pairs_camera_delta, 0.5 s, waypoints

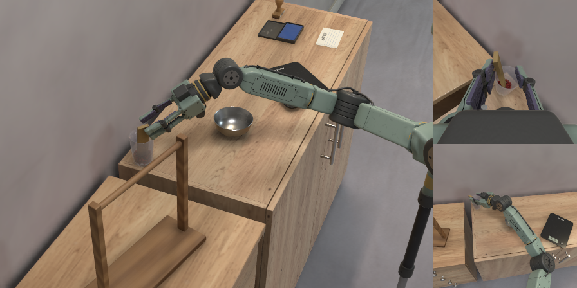R -175 -52 1908, -84 54 4, -42 -69 59, 42. Camera 1281, 2 -78 -62

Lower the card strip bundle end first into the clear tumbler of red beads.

position x=+60 y=-50 z=-3 rotation rx=+0.0 ry=-0.3 rz=+0.2 grip=+23
